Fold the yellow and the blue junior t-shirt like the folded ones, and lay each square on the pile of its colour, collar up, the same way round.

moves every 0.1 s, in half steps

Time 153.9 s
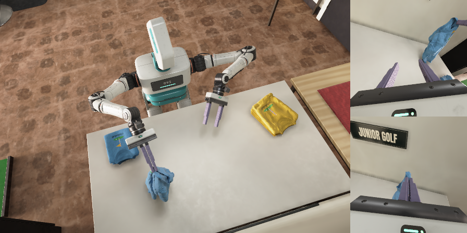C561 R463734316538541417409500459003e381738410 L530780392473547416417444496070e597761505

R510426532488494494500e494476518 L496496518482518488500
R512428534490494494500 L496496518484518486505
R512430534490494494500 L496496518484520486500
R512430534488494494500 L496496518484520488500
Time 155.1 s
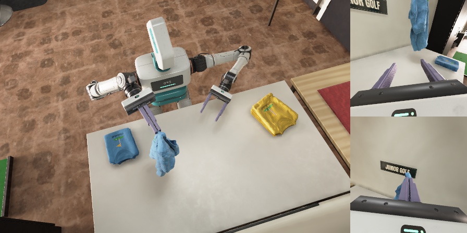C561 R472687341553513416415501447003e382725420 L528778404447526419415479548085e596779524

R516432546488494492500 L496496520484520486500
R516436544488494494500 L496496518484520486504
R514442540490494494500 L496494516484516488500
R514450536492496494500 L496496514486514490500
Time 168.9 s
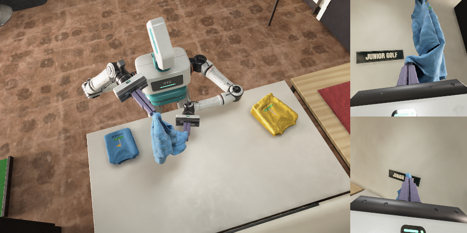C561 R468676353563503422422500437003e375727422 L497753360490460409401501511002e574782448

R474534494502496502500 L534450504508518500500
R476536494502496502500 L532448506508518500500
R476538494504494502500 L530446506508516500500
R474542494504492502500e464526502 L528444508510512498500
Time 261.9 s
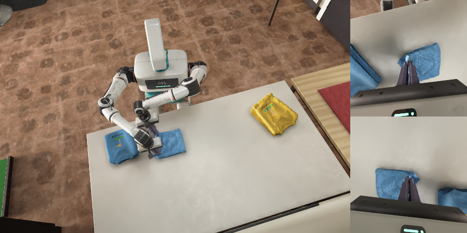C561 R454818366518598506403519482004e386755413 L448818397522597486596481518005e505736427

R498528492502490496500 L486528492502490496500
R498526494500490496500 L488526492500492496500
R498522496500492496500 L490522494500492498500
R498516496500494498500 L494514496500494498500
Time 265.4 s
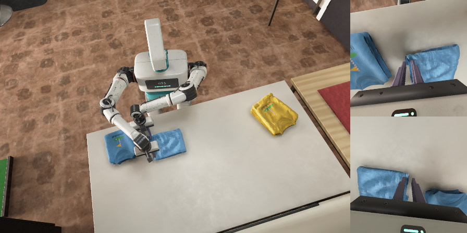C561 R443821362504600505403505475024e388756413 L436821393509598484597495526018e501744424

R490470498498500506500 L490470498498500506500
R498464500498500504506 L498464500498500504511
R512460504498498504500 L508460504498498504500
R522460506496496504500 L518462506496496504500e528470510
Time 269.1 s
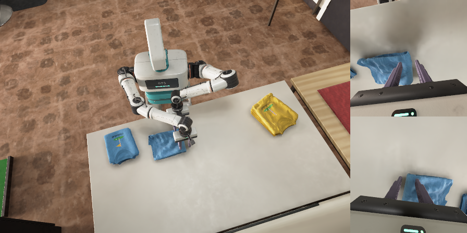C561 R493821376495600492404493473046e430761417 L485821407501596472596507527045e556735436

hold
R498502500 L500502500
R498506500 L498506500
R498516498 L496516500
R496526500 L496524500
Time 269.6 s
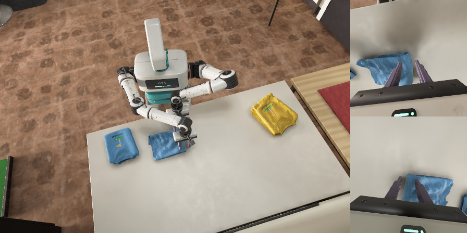C561 R493822376495600492404493473046e430762416 L484823407501596472596507527045e555736436

R494530500 L494528500
R494530500 L494530502
R496524500 L494526502
R496516500 L496516500
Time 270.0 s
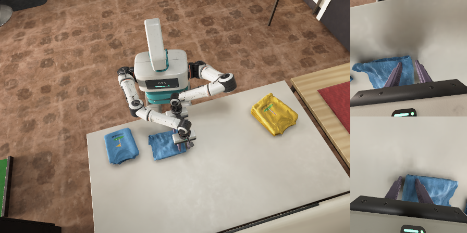C561 R492829376495600492404493473046e427765415 L483829407501596472596507527045e553738433

R498508500 L500508500
hold
L500500500
hold
hold
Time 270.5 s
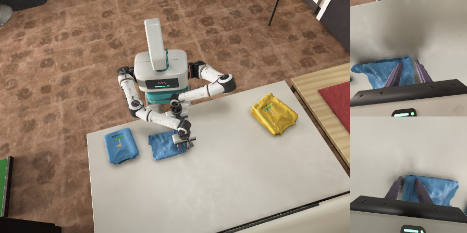C561 R491830376495600492404493473046e427766415 L483830407501596472596507527045e552739432

hold
R500504500 L500502500
R500506500 L500504500
R498508498 L500506498
R498508498
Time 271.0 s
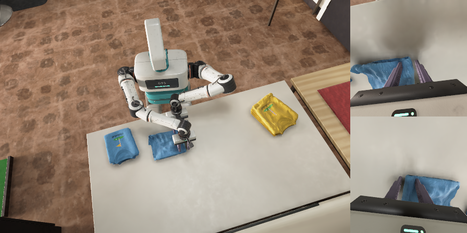C561 R491831376495600492404493473046e427766415 L483830407501596472596507527045e552739432

R500508500 L500504498
R500508500
L500502500
L500504500
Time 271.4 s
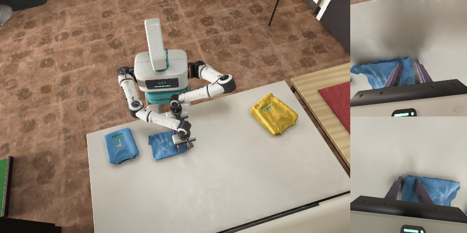C561 R491832376495600491404493473046e427767414 L483831407501596472596507527045e552739432

R500506500
hold
R500508500 L500502498
R500508498500500500492 L500504498500500500493
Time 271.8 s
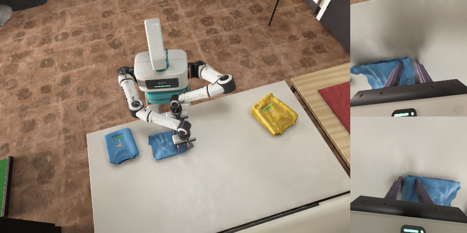C561 R491832376495600491404493473046e427767414 L483831407501596472596507527045e552739431

R498506498 L498504498
R496506498500500500485 L496502498500500500485
R496506498
R498508500500498498492 L496502498500500500478
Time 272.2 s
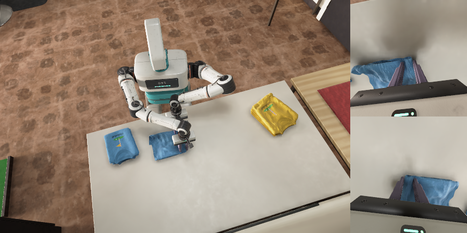C561 R491832376494599491404492473025e427767414 L482832406501596471596507527024e552740431

R496508498
R496508498502500498490 L496504498500500500492
L496504496
R496508498500500500493 L496504496502500500493
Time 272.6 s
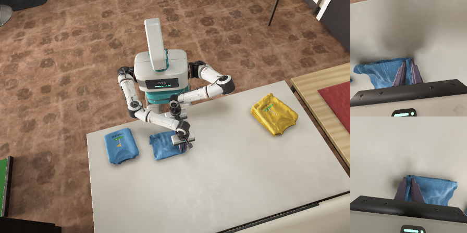C561 R490831376495600491404493473011e425766414 L481832406501596471596507527010e551740431

R496508498 L496506498
R494508498500500500495 L496506498500500500495
R492508498500500500495 L496504498500500500495
L496506498
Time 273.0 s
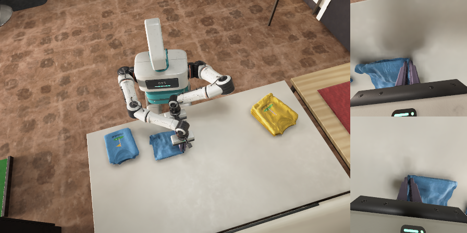C561 R489831376496599491404493473008e424766414 L481832406501596471596507527007e550740430

R496508496
hold
R496510498
hold
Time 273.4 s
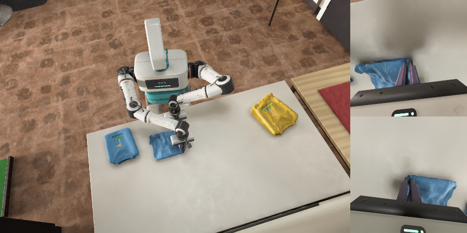C561 R489832375496599491404493473008e424766413 L480832406501596471596507527007e550740430

hold
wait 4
R496502498502502502500 L498498500
R494492498 L494486498502500498500
R492472496502500500500 L492470496
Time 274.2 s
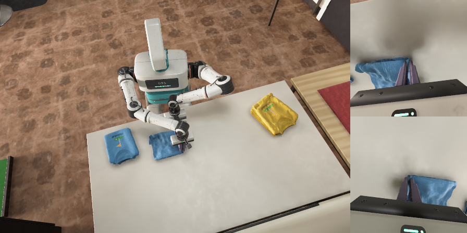C561 R488831375495600492404493473008e424766414 L480830406501596472596507527007e549739430

R488452496500500498500 L488454496502500498500
R486442496500500496500 L484440496502500498500
R482436494502500496500 L482434494502500496500
R478434492502500494500 L480436492500502494500
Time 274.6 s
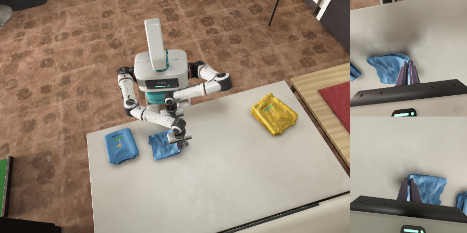C561 R485818374497600493404495473008e421760414 L477818404503596473596504527007e547735432

R476436490502502494500 L478438492500502494500e470470510
R472438486502504494500 L474440488502504492500e464472508
R466440484502508492500 L472440486502508492500
R462442482502510490500 L474442484500510490500
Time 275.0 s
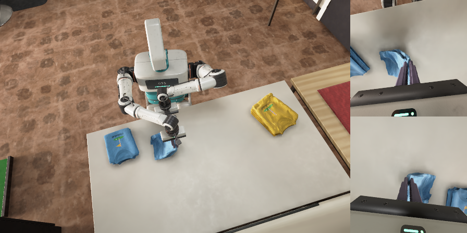C561 R479805372502600494403501476008e415754414 L471804402508596474597499524007e539729434

R462444478502512490500 L476444482498512490500
R468446478502514488500 L480446480500514488500
R472450478502514488500 L486450480500514488500
R480454480502514488500 L496454482500514486500
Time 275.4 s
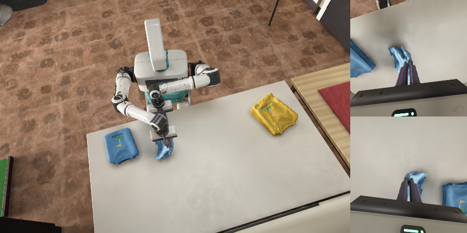C561 R471792367511599494401510486008e408750414 L467792398514595473599490514006e531726434

R490456482500516486500 L506456484500516486500
R496458478500518484500 L512458480500518484500e480486510
R496460474500518482500 L516458474500518482500
R498460470500520480500 L520460470500520478500
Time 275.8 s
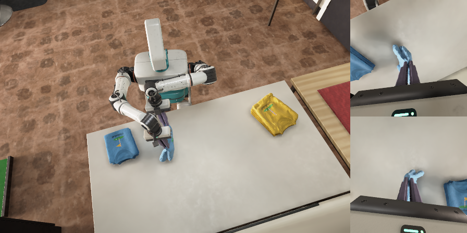C561 R470783362522597493402522499007e406747415 L469782394521593471598478501006e526724435

R498460466500522478500 L522462466498522478500
R500464464498524476500 L524466464498522478500
R500468462496524476500 L524468460498522476500e482486512
R498476462496522478500 L524474458496524476500e482480518
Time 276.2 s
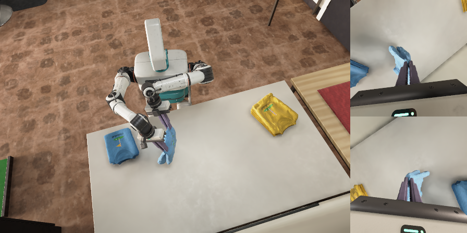C561 R469775354537592486409539515007e402746415 L474774385532588466591461485006e522722437

R498480466496522478500 L522480460494522478500e488486514
R500486468494520480500 L522486462494520480500
R502492468494520482500 L522492464494520480500
R506496470494518482500 L524496464494520482500
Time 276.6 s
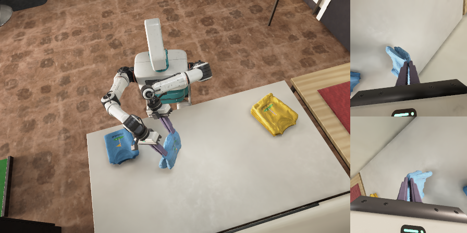C561 R469771347547585476419552527007e395748414 L479771377539581456580447473006e520721438

R508496472494518482500 L526496464494518484500
R510496474494518482500 L528496466492518482500
R514496474492516482500 L532496468492518482500
R516496476492516482500 L534496468492516484500
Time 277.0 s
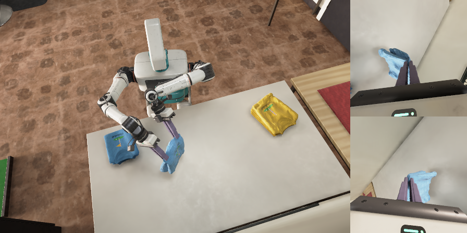C561 R471771341554576465431564534007e389752414 L485770369542573446568435466006e524721438

R518496476492516484500 L534496468492516486500
R522498476492516486500 L534498468492516484500e524496508
R522498476492516486500 L538498470492514484500
R520498480492512486500 L534498472494512488500
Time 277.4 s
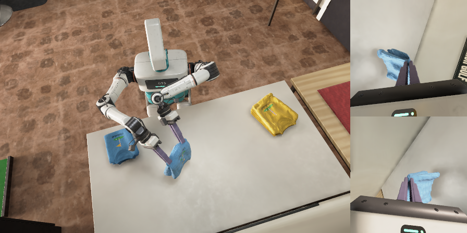C561 R476770335557568454444574538007e386754413 L493770362544564437556426463006e530721439

R518500482494510488500 L528498476494510490500e530510496
R512500488496508492500 L520500482494508492500
R508500494496504496500 L512500490
R504500496498502498500 L506500496500502498500
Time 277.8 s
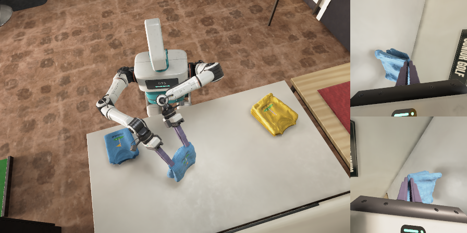C561 R479770333559562448450578538007e386756413 L497769358543559432549422463006e535722438

R502500498
hold
hold
hold
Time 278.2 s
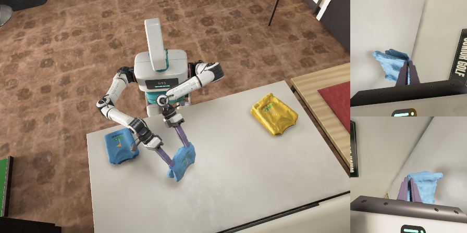C561 R479770332559562448451578538007e386756413 L498770357543560432549421462006e535722438

hold
hold
hold
hold
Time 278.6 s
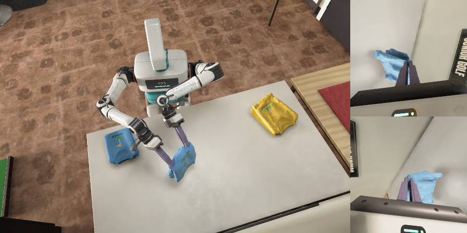C561 R479770332559562448451578538007e386756413 L498770357543560432549421462006e535722438

hold
B500500496
B500500486
B500500472
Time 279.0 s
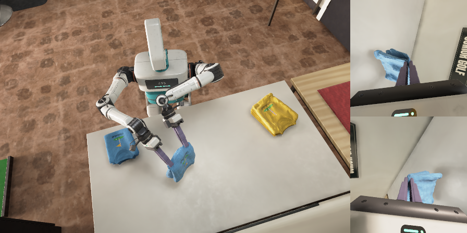C561 R476770332558562447451578539007e384756414 L495770357542560431548422461006e534722437

R496500500 L496500500 B500500458
R494500500 B500500447
B500500438
B500500432
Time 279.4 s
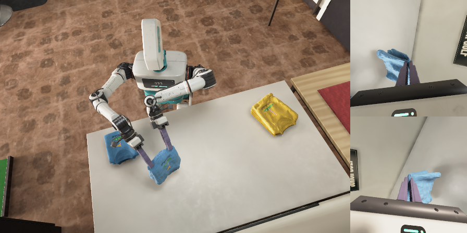C561 R449770331549562438458578546007e371756427 L472770353531560426542422454006e522722426

L498498500 B500500429
B500500428
B500500430
B500500435
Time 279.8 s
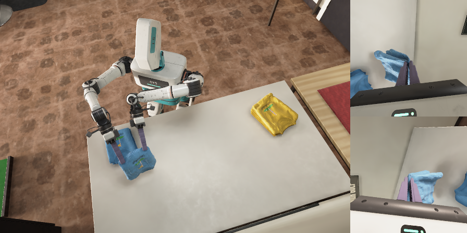C561 R412770338534562429469579554007e357756448 L439769354514560421530421446006e504722414

L502500500 B500500443
B500500453
B500500466
L502500500 B500500479
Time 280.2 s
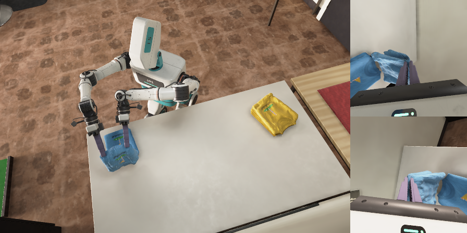C561 R388770347523562425478579558007e350756464 L417769359502559420522421442006e491722408

R502500498 L504500498
R504500498 L504500498
hold
hold
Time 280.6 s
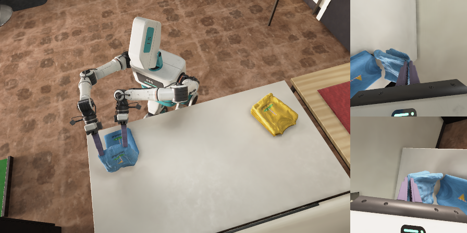C561 R387770348522562425478578558007e350756465 L416770359501560420521421442006e490722408

hold
R500500500
hold
hold
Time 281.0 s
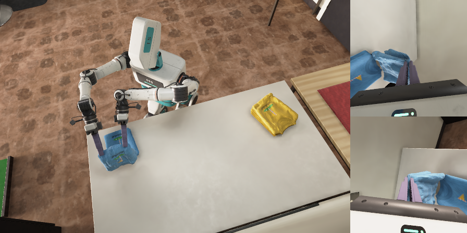C561 R386770348522562425478578558007e350756465 L416770359501560420521421442006e490722408

hold
hold
hold
hold
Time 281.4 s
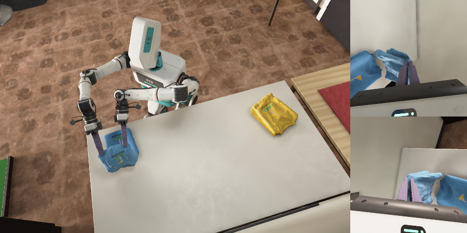C561 R386770348522562425478578558007e350756465 L416770359501560420521421442006e490722408

hold
hold
hold
hold
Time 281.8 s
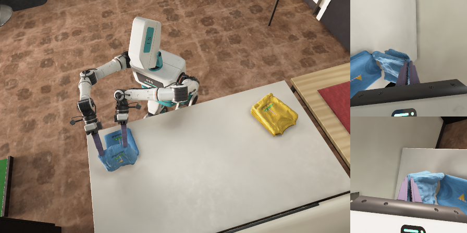C561 R386770348522562425478578558007e350756465 L416770359501560420521421442006e490722408

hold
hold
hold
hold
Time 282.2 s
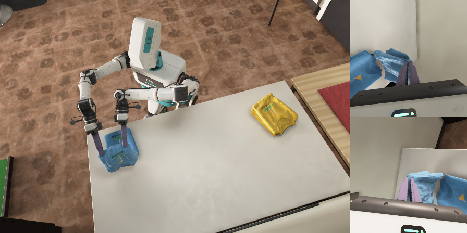C561 R386770348522562425478578558007e350756465 L416770359501560420521421442006e490722408

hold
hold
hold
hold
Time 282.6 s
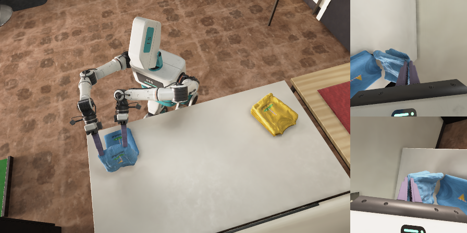C561 R386770348522562425478578558007e350756465 L416770359501560420521421442006e490722408

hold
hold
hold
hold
